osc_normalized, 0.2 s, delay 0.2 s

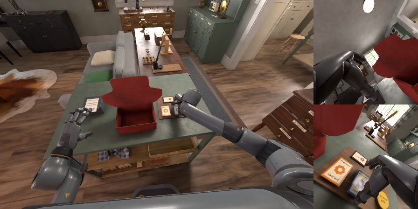R 598 -179 59, 1 2 -100, 100 2 1, 96, tips 17 -11 122, 29 105 124, 6 106 125, -18 106 121. L 424 289 192, 82 -12 -56, -56 8 -83, 96, tips 17 13 122, 29 -106 123, 6 -107 125, -18 -107 121. Base. Head -4 50. Camera 127 -5 650, 64 -4 -77, -7 -100 0

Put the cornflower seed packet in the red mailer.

[-0.022, -0.002, -0.018, 0.000, 0.000, 0.000, -1.00, 0.000, 0.000, 0.000, 0.000, 0.000, 0.000, 0.000, 0.000, 0.000, 0.000, 0.000, 0.000, 0.000, 0.000, 0.000, 0.000, 0.000, 0.000, -1.00, 0.000, 0.000, 0.000, 0.000, 0.000, 0.000, 0.000, 0.000, 0.000, 0.000, 0.000, 0.000, 0.000, 0.000, 0.000, 0.000, 0.000]
